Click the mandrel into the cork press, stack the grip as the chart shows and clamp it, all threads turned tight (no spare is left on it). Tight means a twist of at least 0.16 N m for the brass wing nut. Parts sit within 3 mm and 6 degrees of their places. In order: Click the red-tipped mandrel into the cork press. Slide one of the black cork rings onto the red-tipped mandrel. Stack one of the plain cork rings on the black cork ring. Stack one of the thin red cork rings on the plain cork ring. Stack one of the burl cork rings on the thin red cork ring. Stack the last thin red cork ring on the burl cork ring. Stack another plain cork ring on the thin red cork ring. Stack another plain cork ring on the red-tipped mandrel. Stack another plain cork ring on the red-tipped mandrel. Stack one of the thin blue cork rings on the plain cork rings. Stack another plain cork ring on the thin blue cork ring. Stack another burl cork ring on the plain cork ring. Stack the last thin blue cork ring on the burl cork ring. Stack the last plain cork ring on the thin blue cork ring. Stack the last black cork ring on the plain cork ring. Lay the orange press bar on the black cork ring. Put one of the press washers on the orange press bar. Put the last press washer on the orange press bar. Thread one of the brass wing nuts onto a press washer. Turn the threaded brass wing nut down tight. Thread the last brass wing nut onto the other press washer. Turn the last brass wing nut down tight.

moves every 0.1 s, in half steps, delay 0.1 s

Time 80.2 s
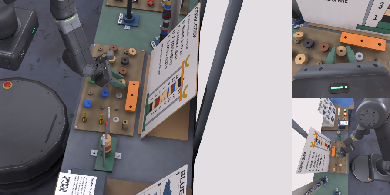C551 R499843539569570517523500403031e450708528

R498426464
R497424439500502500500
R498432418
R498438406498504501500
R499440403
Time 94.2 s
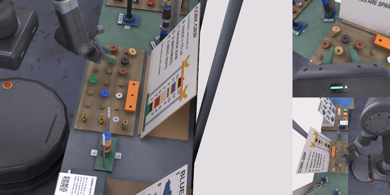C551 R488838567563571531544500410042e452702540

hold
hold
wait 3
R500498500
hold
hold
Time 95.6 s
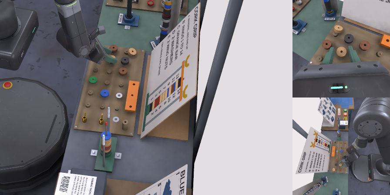C551 R488842568563571531544500410042e456707539

R498506501
R498502501
hold
R498498501500500500485
hold
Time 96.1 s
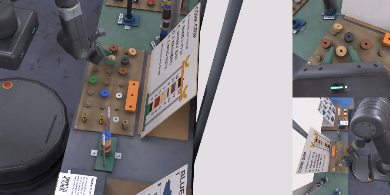C551 R488844568563571531544500410042e457709538

hold
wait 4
R498500501500500500495
hold
hold
R498488501
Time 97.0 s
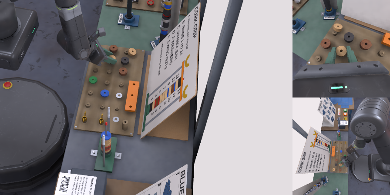C551 R488844568563571531544500410031e457709538

R499472498
R498448480500504500500
R496430458500506500500
R494430431500508500500
R496442410498508501500
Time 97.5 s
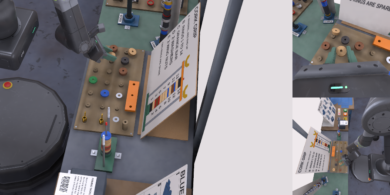C551 R488834564564571530542500409031e448698541

R496452398498508501500
R494454395500508500500
R494454395500508500500
R494456395498508501500
R495456396498508501500
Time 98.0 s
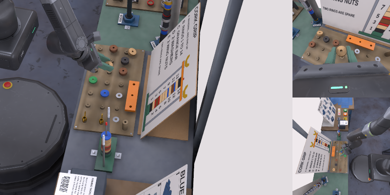C551 R486820537566571526536501407031e431687538

R495456396500508500500
R495454396499508498500
R495456396497510499500
R493456397498510501500
R495454396500508500500
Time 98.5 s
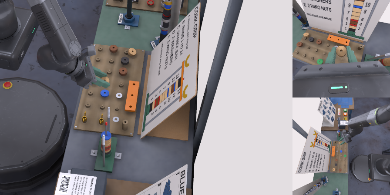C551 R485808509568571520529500404031e420683534

R495456396500508500500
R497458397499508498500
R506466396499508498500
R515476396499508498500
R525490409500508500500
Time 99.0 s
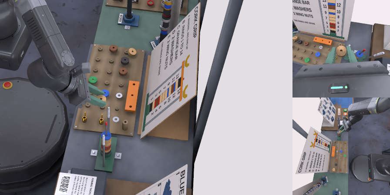C551 R484798480569571515522500402031e416685527

R527500428500506500500
R519504461
R506500490499502498500
R499496503
hold
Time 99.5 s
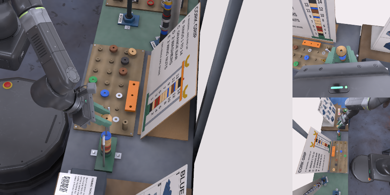C551 R490797464570571513518500402031e419691520

hold
hold
R498508504
R497518502498502501500
R498522501
R499522503
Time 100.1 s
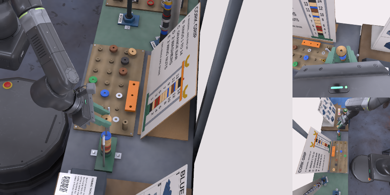C551 R489799464570571512517500401031e419692519

R499530503
R498542501
R498554501
R498562501
R498552501
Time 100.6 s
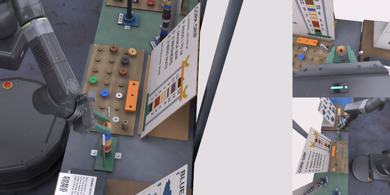C551 R489809464570571512517500401031e422697514

R498534501499500498511
R498516501
hold
hold
hold
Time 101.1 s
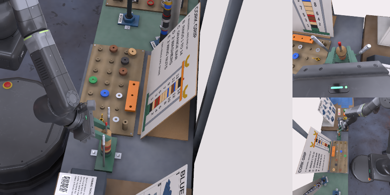C551 R489818464570570512517500401031e424702510

hold
hold
hold
R499498503
hold
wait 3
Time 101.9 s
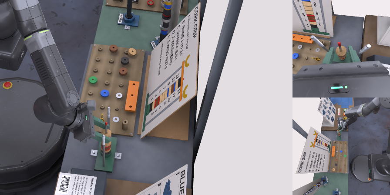C551 R489818464570570512517499401042e424702510

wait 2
R498496504
hold
R499498503
hold
R497498502
R481496500
R465494500
R449496516
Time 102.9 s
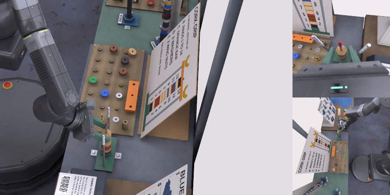C551 R488818464570570511517499401042e423701510

R446500541
R472508570
R503518591
R522524603501498502500
R525524606501494502500
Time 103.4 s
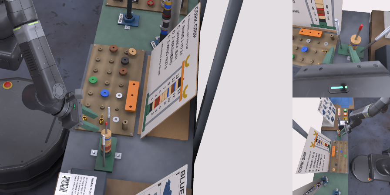C551 R480819477570570511517499401042e420696514

R526522603500492500500
R526522603500492500500
R526522603500492500500
R526522603500492500500
R526524603500492500500
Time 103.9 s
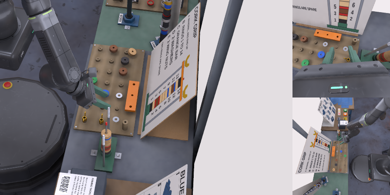C551 R487826505569571515522499403042e429695522

R526524603502492499500
R524522604502492499500
R524522604500492500500
R526522603500492500500
R525522601502492499500
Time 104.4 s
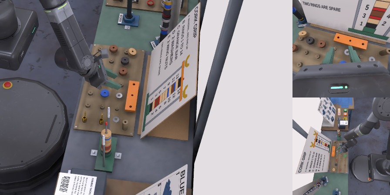C551 R495833532567571520529500404042e441698530

R521520590502494499500
R515516572
R510508541499496498500
R502502515
R498498501502500499500
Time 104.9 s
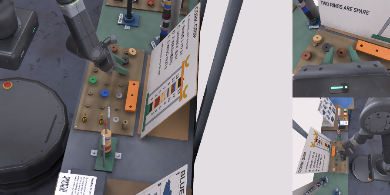C551 R500838553567571523534499406042e451702539

hold
hold
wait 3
R500500500
hold
hold
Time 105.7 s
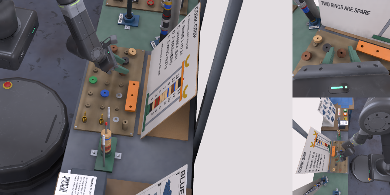C551 R500838553567570524534500406042e451702539

R498498501
hold
R498506501
R497518502
R497524502
R498520501
R498514501
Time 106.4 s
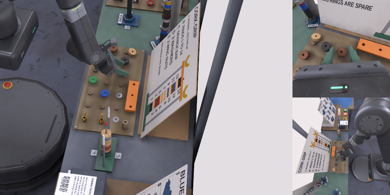C551 R500842553567571524534500406042e453705537

R498508501
R498504501
hold
hold
R498500501498500501485
hold
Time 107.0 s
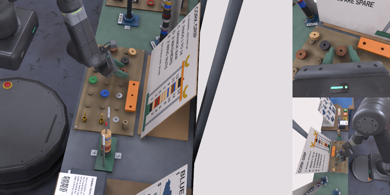C551 R500844553567571524534500406042e455708535

hold
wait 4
R498498501500500500495
hold
hold
R499488503
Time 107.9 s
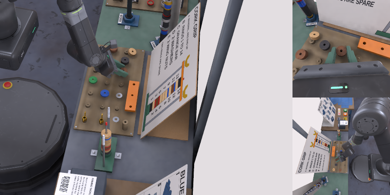C551 R500844553566571524534500406031e455708536

R499472498
R499446482500502500500
R497428460500504500500
R495428433500504500500
R498438413500506500500
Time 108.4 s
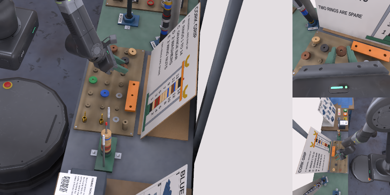C551 R500832547567571523532500405031e447698539

R498446402500506500500
R497448400500506500500
R496448398500506500500
R496448398497506499500
R497450400497506499500
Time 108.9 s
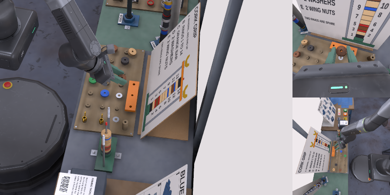C551 R499817520568571520528500404031e434689536

R498450402500506500500
R497450400500506500500
R497450400500506500500
R497450400500506500500
R494452399499506498500
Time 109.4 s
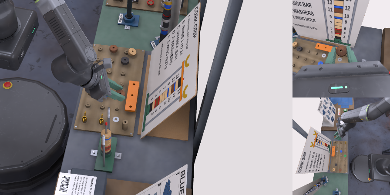C551 R498804492569571516523501403031e426687531

R482458399497506499500
R473468402498506501500
R461484418500506500500
R456498438
R471502466
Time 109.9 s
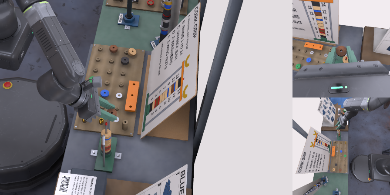C551 R492797467570571513518500402031e420690523

R489500490
hold
hold
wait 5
R499508505
R499518505499502498500
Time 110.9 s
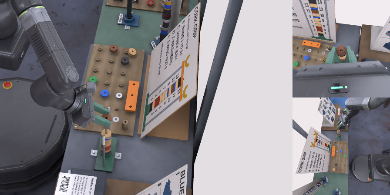C551 R489797464570571512518500402031e419691520

R499520503
R498522501
R499540503
R499558503
R499560503
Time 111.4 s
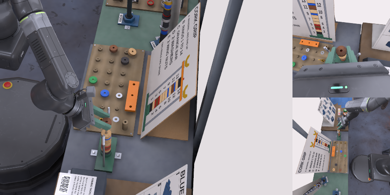C551 R489804465570570512517500401031e421694517

R499548503500500500511
R499528503
hold
hold
hold
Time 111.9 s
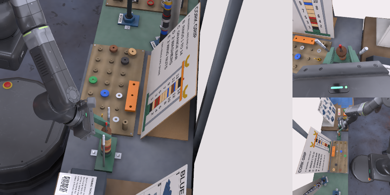C551 R489815465570570512517500401042e423700512

hold
R481496500
R462494499
R444498512
R440506533
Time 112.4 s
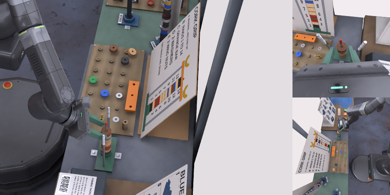C551 R484814464570570512517500401042e421699512

R460518563
R488530586
R507536598
R511536598
R510538596
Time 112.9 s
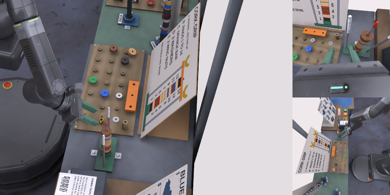C551 R479821484570570512517500401042e420695515

R510538596
R511536598
R511536598
R510538596
R511536593
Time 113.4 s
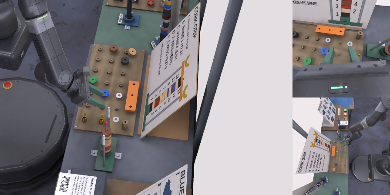C551 R482832509570570511517500401042e428697519

R509530583500498500500
R507524568
R503514537
R499504514
hold
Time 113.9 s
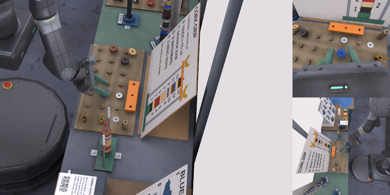C551 R485838526570571512517499401042e437702520

hold
R499510503
R499522503
R498524501
R498520501
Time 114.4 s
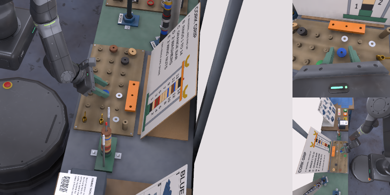C551 R484842526570571512517500402042e439705518

R499512503
R499506503
hold
hold
R499498503500500500485
hold
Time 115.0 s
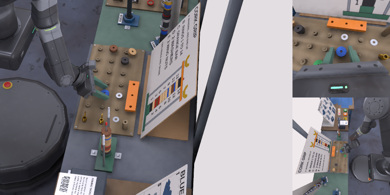C551 R485844526570571512517500402042e440708516

hold
hold
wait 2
R497488502500500500496
R497472499
R498444485
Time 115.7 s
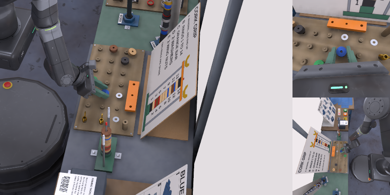C551 R485843526570571512517500402030e440707517

R499424466
R496418442
R496424423
R497428411
R497432409
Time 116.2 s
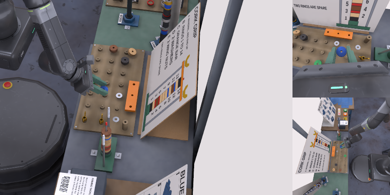C551 R484825514570570513518500402030e428692525

R497434409
R497432409
R496432410
R498434410
R505440406
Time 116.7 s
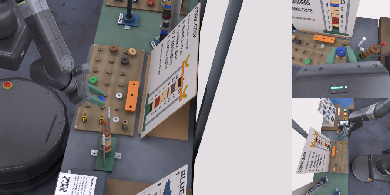C551 R483807489570571513518500402030e418686527

R514450406
R528472418
R534490436
R525500464
hold
